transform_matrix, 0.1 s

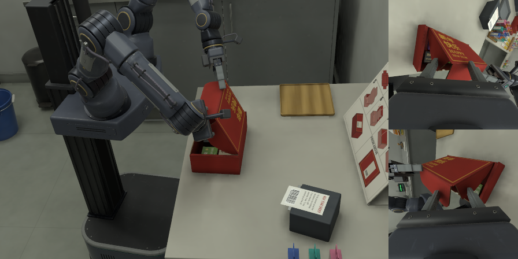R 460 -274 1011, -1 77 -63, 34 -59 -73, 68. L 463 -93 1017, 28 -58 -76, 28 -71 64, 74. Base. Camera 817 -1382 1885, -27 74 -61, 96 26 -10
right matrix: 0.940 0.341 -0.009 0.460 0.222 -0.592 0.775 -0.274 0.259 -0.730 -0.632 1.011; gripper: 0.068
left matrix: 0.920 0.278 0.277 0.463 0.391 -0.713 -0.583 -0.093 0.035 0.644 -0.764 1.017; gripper: 0.074
base: 0.000 0.000 0.000

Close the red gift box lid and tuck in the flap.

right matrix: 0.873 0.483 -0.070 0.442 0.369 -0.559 0.743 -0.275 0.320 -0.674 -0.666 0.996
left matrix: 0.965 0.178 0.191 0.447 0.260 -0.729 -0.633 -0.095 0.027 0.661 -0.750 1.001
